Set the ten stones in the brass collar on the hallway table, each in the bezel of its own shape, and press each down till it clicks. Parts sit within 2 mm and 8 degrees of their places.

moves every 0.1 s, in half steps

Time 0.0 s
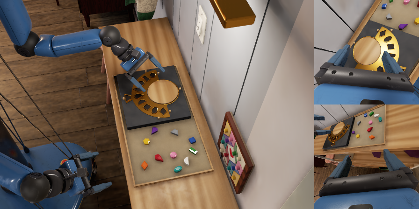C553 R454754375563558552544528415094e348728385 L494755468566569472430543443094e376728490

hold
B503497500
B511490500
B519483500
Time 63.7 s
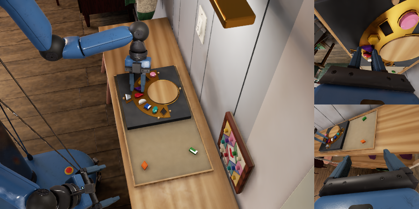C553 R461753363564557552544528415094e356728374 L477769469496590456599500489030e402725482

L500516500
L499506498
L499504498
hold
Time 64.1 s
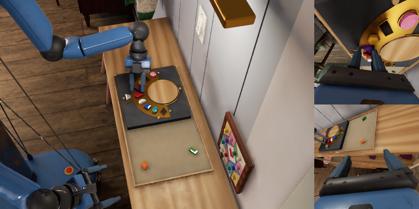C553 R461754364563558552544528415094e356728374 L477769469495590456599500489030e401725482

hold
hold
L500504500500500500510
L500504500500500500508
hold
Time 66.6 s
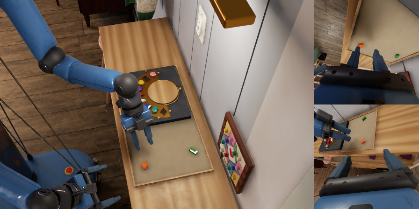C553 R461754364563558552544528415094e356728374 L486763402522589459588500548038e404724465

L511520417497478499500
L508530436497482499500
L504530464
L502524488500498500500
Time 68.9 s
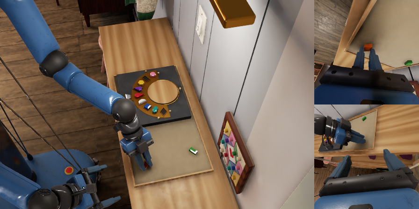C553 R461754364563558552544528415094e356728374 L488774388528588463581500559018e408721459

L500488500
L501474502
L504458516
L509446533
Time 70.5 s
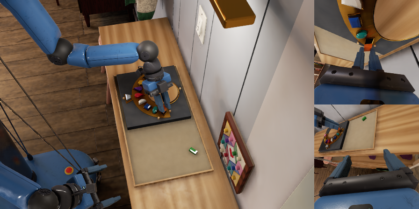C553 R461754364563558552544528415094e356728374 L504764442527588461582500557018e410723475

L499514503
L498504501
hold
hold
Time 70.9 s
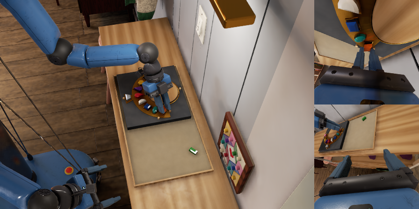C553 R461754364563558552544528415094e356728374 L504766442527588461582500557018e409723475

L502504499501502497500
L502508499
L500510500
L500510500
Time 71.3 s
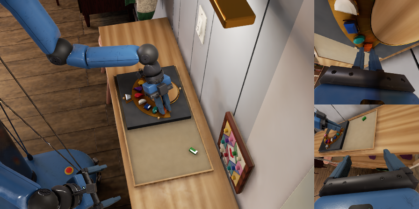C553 R461754364563558552544528415094e356728374 L505768442528588462583499556018e409723475

L500516500
L500522500
L500524500
hold
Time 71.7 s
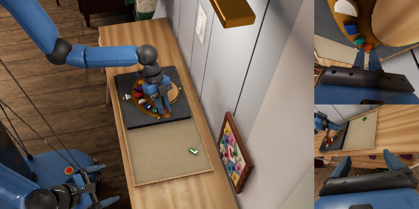C553 R461753364564557552544528415094e356728374 L504769442528588461583498556018e409723475

L500514500
L500506500
L500504500
L500502500
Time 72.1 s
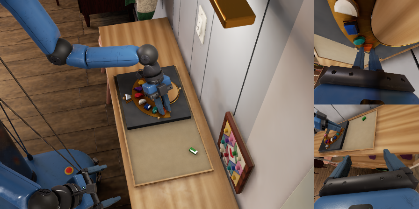C553 R461754364563558552544528415094e356728374 L504769442527588461583499556018e409723475

hold
hold
L500502500500500500510
L500502500500500500508
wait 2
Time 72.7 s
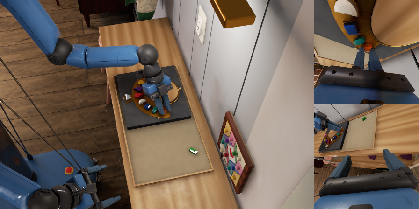C553 R461754364563558552544528415094e356728374 L504769442527588461583499556020e409723475

hold
hold
L500498500
L502488499
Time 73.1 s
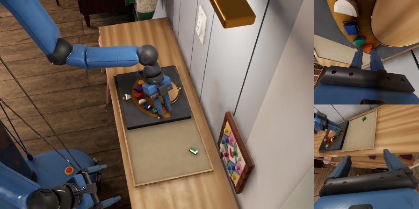C553 R461754364563558552544528415094e356728374 L504769442527588461583499556026e409723475

L504478494500498500500
L516470476500494500500
L530470453500490500500
L545478431500484500500
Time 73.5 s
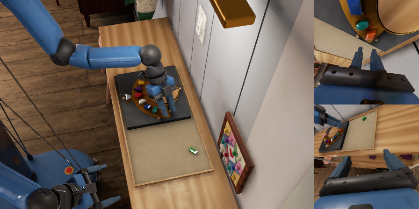C553 R461754364563558552544528415094e356728374 L509763435530588463579499561026e413722473

L553488419500482500500
L556494416498482501500
L556498416498480501500
L556502416498480501500
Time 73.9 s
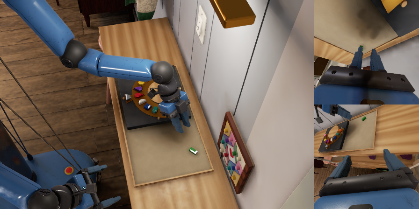C553 R462754364563558552544528415094e356728374 L522762417534588467569500572026e425715464

L553508419500482500500
L545522431499484498500
L535534449499488498500
L517534473
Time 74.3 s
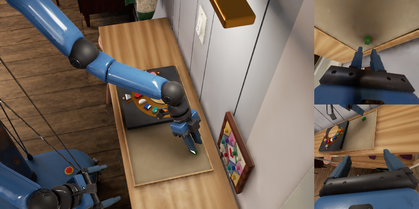C553 R461754363563558552544528415094e356728374 L531767403538588471562500579026e436705454

L505526491500498500500
L499516503
hold
hold
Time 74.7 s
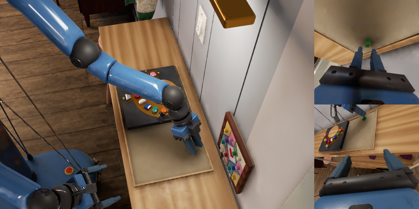C553 R461754364563558552544528415094e356728374 L531770403538588471561500579026e438703453

hold
L499508498
L500516500
L500516500
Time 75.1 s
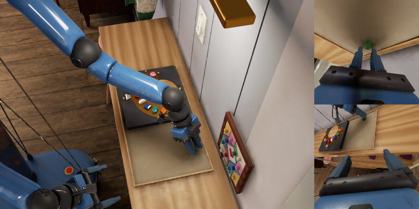C553 R461754364563558552544528415094e356728374 L531772403538588471561500579026e438703453

L500514500
hold
L498502501
hold
hold
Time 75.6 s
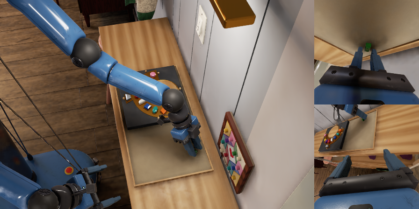C553 R461754364563558552544528415094e356728374 L531774403538588471561500579026e438703452

L500500500498498501474
hold
L500500500500500500500
hold
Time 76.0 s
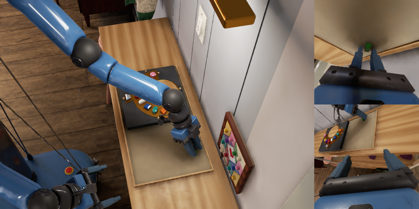C553 R461754364563558552544528415094e356728374 L531774403538588471561501579023e439702452

hold
hold
L500496500
L498488501
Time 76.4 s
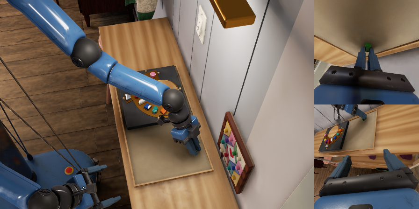C553 R461754364563558552544528415094e356728374 L531774403538588471561500579012e439702452

L498476505
L492460518
L482448536500502500500
L466458560500504500500
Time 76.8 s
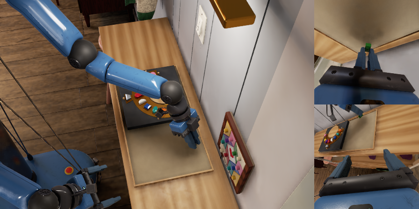C553 R462754363563558552544528415094e356728374 L529766407538588471561500579012e434707456

L457472579500504500500
L453484589500504500500
L453488591500504500500
L452494592500506500500
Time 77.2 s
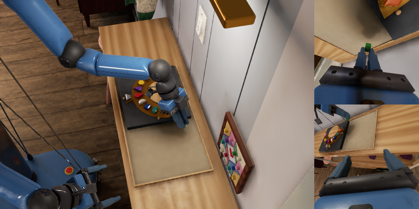C553 R461754364563558552544528415094e356728374 L519761425537588469564500577012e421718466

L453498591
L453498591500504500500
L452498592501504502500
L452500592501504502500
